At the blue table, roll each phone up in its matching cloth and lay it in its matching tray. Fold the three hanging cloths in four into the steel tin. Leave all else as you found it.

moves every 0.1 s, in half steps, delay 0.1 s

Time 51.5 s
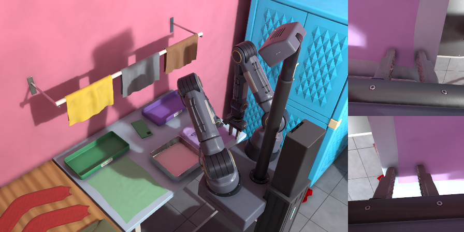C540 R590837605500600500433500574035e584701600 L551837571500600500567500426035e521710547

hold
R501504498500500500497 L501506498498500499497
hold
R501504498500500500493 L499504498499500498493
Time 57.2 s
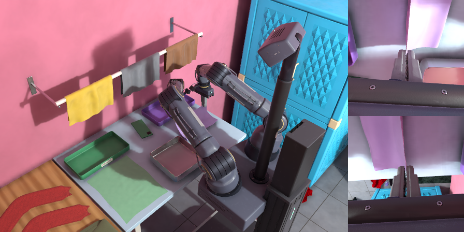C540 R549820650509599490433514573002e554725589 L511820615509599491567487427002e502731549

R484540519492500492500 L482542517492500492500
R486540516492500492500 L485542514492500492500
R489538513494500493500 L487538512492500494500
R490534511495500495500 L490534511495500495500
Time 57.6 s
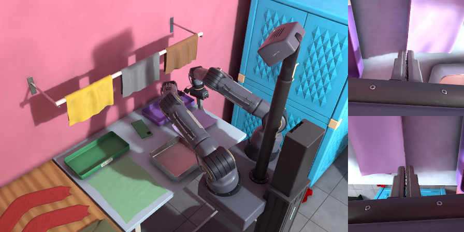C540 R545829654516597483435523572002e552737596 L507829619515598484566478428002e503745556

R494524508495500497500 L493524506495500497500
R499514504 L496514501
R500504500499500498500
L499500498500500500500
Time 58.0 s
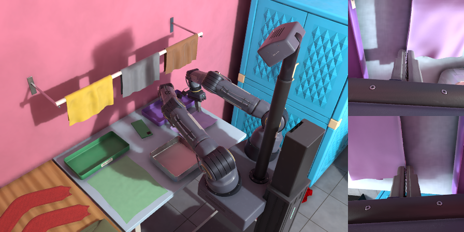C540 R544834656518597481435526571002e553742599 L505834621518597481565474429002e505751558

hold
L501498498
R502500499500500500510 L501498498500500500505
R502500499500500500505
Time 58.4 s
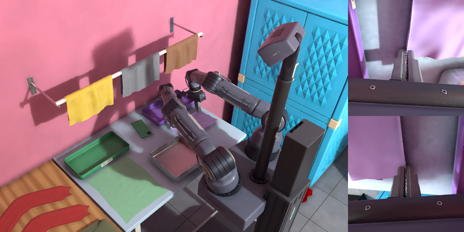C540 R544834656518596481435527571002e553742599 L505834621518597481565474429002e505751558

R502500499502500499510 L501500498500500500510
R499500498502500501500
R498502499 L499498498502500501500
R493500506503500503500 L493498504505500503500
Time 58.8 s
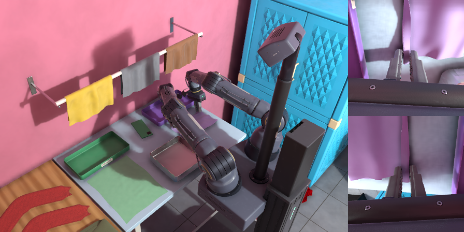C540 R544834656518597481435526572004e553742599 L505834621518597481565474429012e505751558

R489498511505500505500 L489496511505500505500
R485492514508500508500 L485494514508500506500
R486490516511500510500 L483492515508500508500
R487488512508500508500 L486488510509500510500
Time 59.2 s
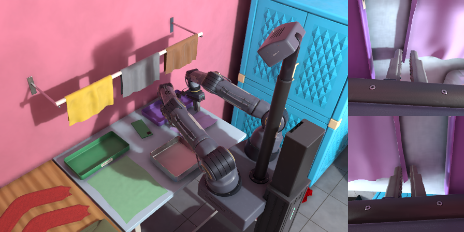C540 R541834659513598486434520573012e553741599 L503833624514598486566480428012e505750558

R491488506506500507500 L491488506508500508500
R497492503505498505500 L496492501
R500496500
hold
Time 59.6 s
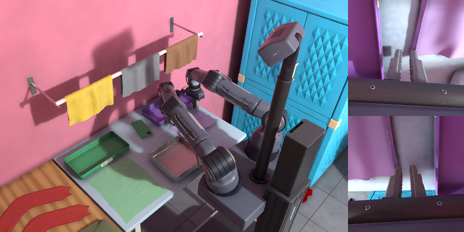C540 R539832661510599490433514573012e553739598 L501832625510599490567486427012e505748557

L501498498
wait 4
L501498498
hold
hold
R501494496501500502503 L500492494503500503503
R500488494503500503510 L497488490505498505510
R501480487505502505500 L494480485508494508500e479466477
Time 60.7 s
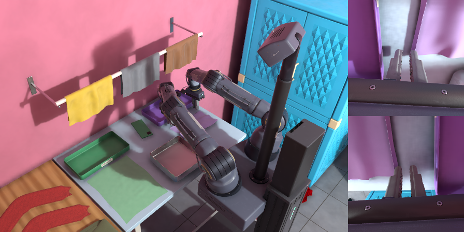C540 R539832660509599491433513573013e553738597 L501831624508599491567488427014e504744556

R499474482506502507513 L490474478511490511510
R500472475508500506500 L487470473511486511500
R502478468508500506514 L485476469511482510509
R502486460505502505500 L483484465508480508500
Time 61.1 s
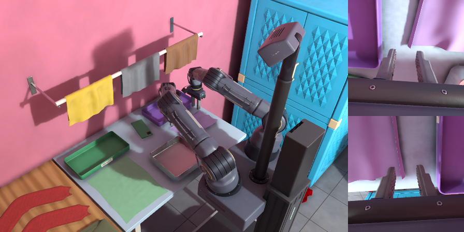C540 R539827656504600496433506574040e552730590 L498826620501600499574499432038e499733548

R500490452503502505514 L482486461506478507508
R498492447503502503500 L483488465505476505500
R501494442502502501514e499470457 L481492466505474503508
R501496440502504501500 L480494464505474503500
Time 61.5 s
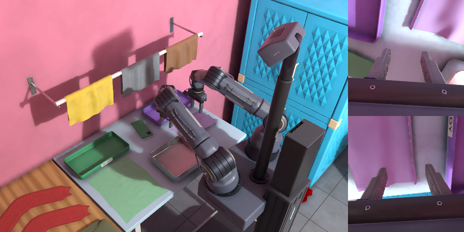C540 R539825646501600499434502575068e552723581 L494824612496600504584506447055e497724542

R502496444502504501508 L480494464505474503507
R502498452 L479496468504474501500
R501500456500500500504 L480498470504474501507
R502504460 L480498472504474501500
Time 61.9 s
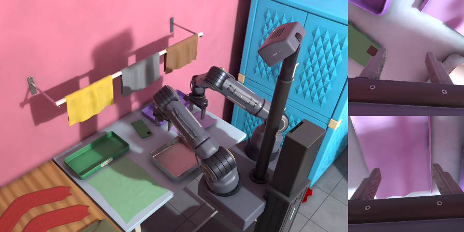C540 R539825635500600500435500576086e552719572 L489823605494600506593508465070e496719536

R503506464500502500504 L481498474504474501507
R501510467 L479498475506474500500
R502514468500500500503 L481498474506476500505
R504514474 L482498478504478501500
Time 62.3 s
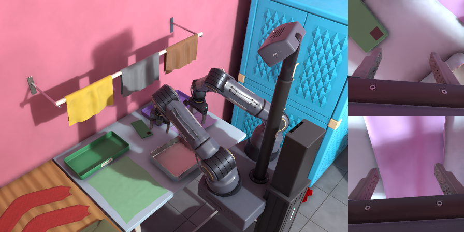C540 R539827627500600500436500577093e551718567 L485823600492599509598510484082e496715532

R503512479 L485498483502480501500
R503508487 L491498488502486499500
R502506493 L496498493502492499500
hold
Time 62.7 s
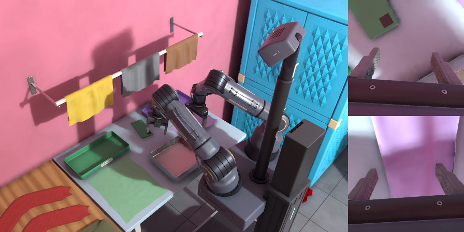C540 R540829623500600500436500577093e551718566 L482823596491599510599510497082e496714531

hold
hold
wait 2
R504498501
L502500499
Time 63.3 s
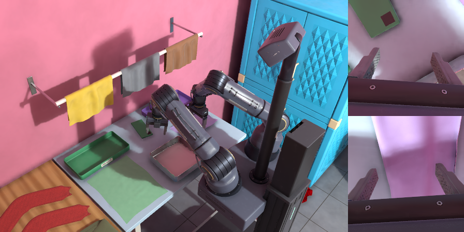C540 R540829623500600500436500577093e551718566 L481823596490599510599510498082e496714531

R502498499
hold
hold
R502502499
R502508499 L502498499
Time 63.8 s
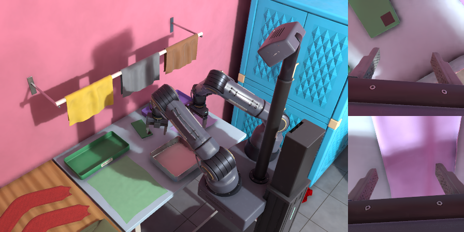C540 R540829623500600500436500577093e551718566 L481823596490599510599510498082e496714531

R502512499
R503516497501498502500
R503518497501496502500
R503518497
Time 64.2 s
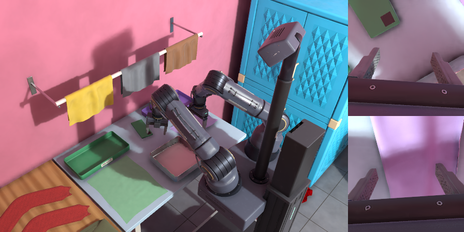C540 R540833623499600500435500576093e550720568 L481823596490599510599510498082e496714531

R502512499500498500500
R502508499
hold
hold
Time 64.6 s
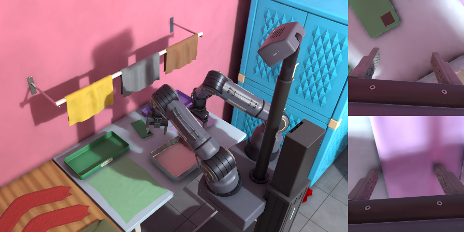C540 R540835623500600500434500575093e550721569 L481823596490599510599510498082e496714531

hold
R502500499
R502502499
R501504498
R499504498
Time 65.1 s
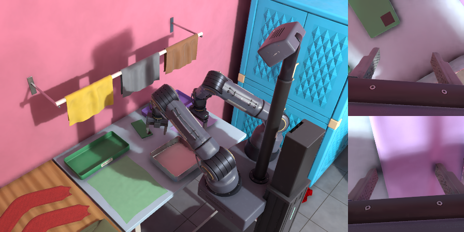C540 R540836623500600500434500575093e550721569 L481823596490599510599510498082e496714531

hold
R502502499
hold
hold
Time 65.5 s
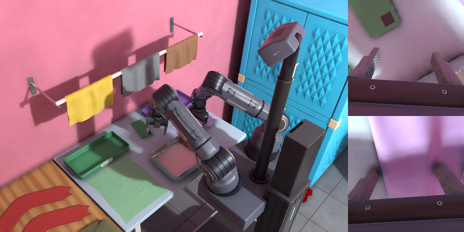C540 R540837623500600500434500575093e549722569 L481823596490599510599510498082e496714531

hold
R502500499500500500493
hold
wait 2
R502498499500500500493
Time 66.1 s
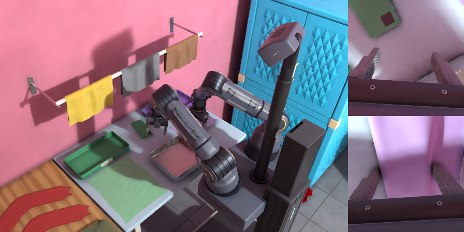C540 R540837623500600500434500575086e549722569 L481823596490599510599510498082e496714531

hold
R502498499500500500493
hold
R501500498498500501493
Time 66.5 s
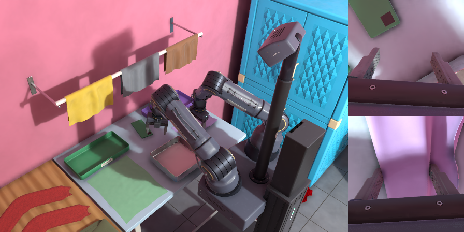C540 R540837623499600500434499575074e549722569 L481823596490599510599510498082e496714531

hold
hold
hold
R502500499499500498493
R502500499499500498504
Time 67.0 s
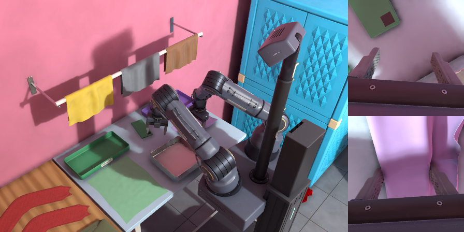C540 R540837623499600500434500575072e549722569 L482823596490599510599510498082e496714531

hold
R501502498500500500500
hold
hold
R502500499
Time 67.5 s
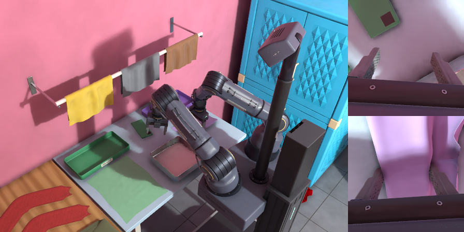C540 R540837623499600500434500575072e549722569 L481823596490599510599510498082e496714531

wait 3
R502494499
R502486499
R500474500
R500462500500498500500
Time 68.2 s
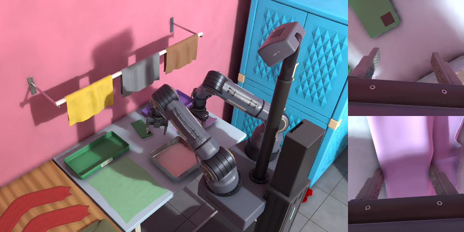C540 R540834623500600500434500575072e550720568 L481823596490599510599510498082e496714531

R501456502
R499456502499498498500
R497458503
R493460506500498500500
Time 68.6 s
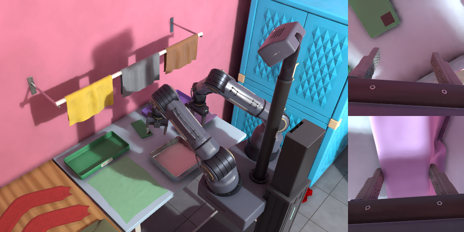C540 R539825624501600499433501574072e552716565 L481823596490599510599510498082e496714531

R492460508500496500500
R490462509
R491472506502498499500
R495482505
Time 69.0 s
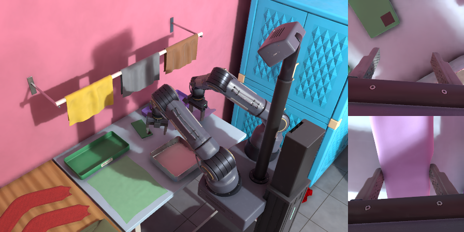C540 R537818626501600500431501573072e554714564 L481823596490599510599510498082e496714531

R499492502
R500496500
hold
hold
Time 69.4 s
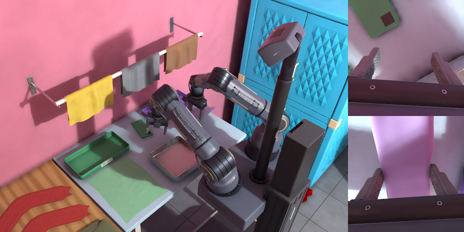C540 R537817626501600500431501573072e554713564 L481823596490599510599510498082e496714531

hold
hold
hold
hold
R497502505
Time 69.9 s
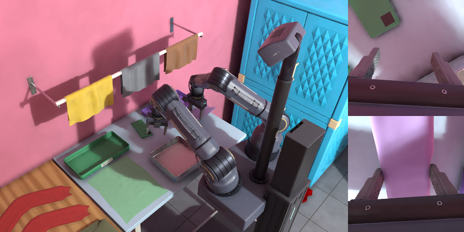C540 R537817626501600500431501573072e554713564 L481823596490599510599510498082e496714531

R489506511501498502500
R478512520
R470516529501498504500
R466518534
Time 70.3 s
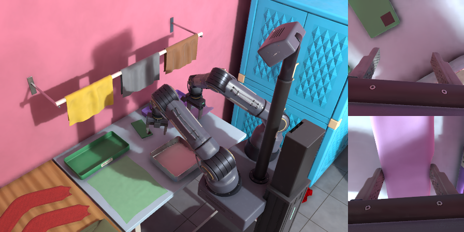C540 R533819629500600500431500572072e552717568 L481823596490599510599510498082e496714531

R464516534
R464512534503498503500
R466508534
R466506534503500503500
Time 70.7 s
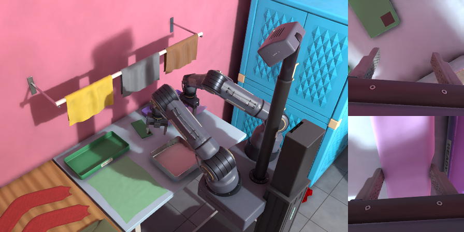C540 R525823637498600501430498571072e549724574 L481823596490599510599510498082e496714531

R467504533503500503500
R469502531
R469502531503500503500
R469500531
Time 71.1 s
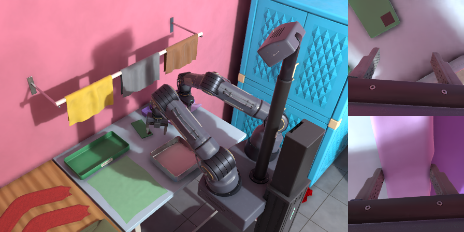C540 R517824645497600503430496571072e548730579 L481823596490599510599510498082e496714531

R469500533
R467498533502500501500
R467500533
R469498533503500503500
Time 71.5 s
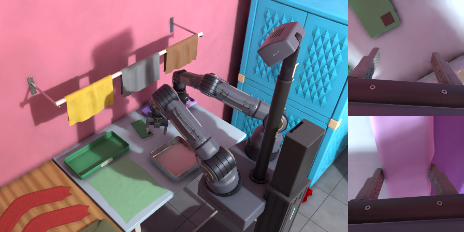C540 R510825652496600504430494571072e547738586 L481823596490599510599510498082e496714531

R473498532
R476498527
R478502520
R482506517
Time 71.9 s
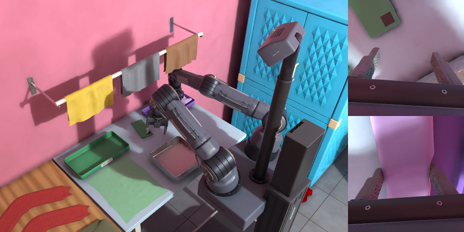C540 R504825659495600505430493571072e549745593 L481823596490599510599510498082e496714531

R487512514
R490516511
R492520508
R492518508
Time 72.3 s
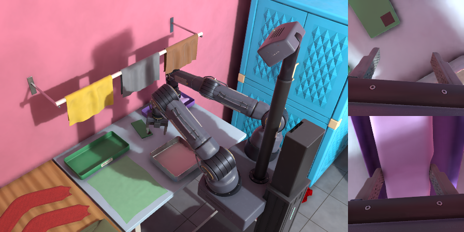C540 R500829662495600505430493571072e550752598 L482823596490599510599510498082e496714531

R494516508
R496516507
R495514505
R499510502
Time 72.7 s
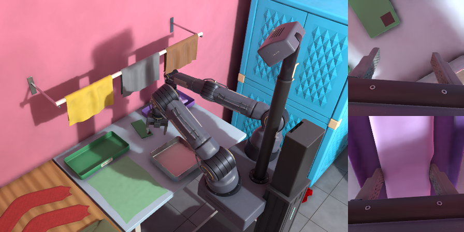C540 R499833664495600505430493571072e552758603 L481823596490599510599510498082e496714531

R500504500
hold
R501498498
hold
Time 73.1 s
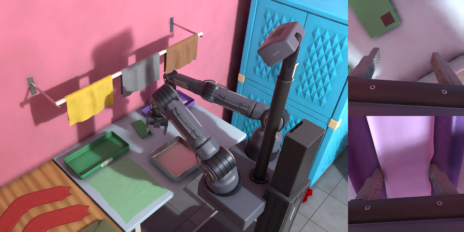C540 R498834664495600505430493571072e553760604 L482823596490599510599510498082e496714531

hold
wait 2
R503496497
hold
R503496495
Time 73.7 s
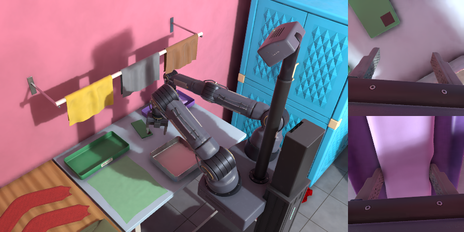C540 R498834664495600505430493571072e552759603 L482823596490599510599510498082e496714531

hold
hold
R504498499
R504500499
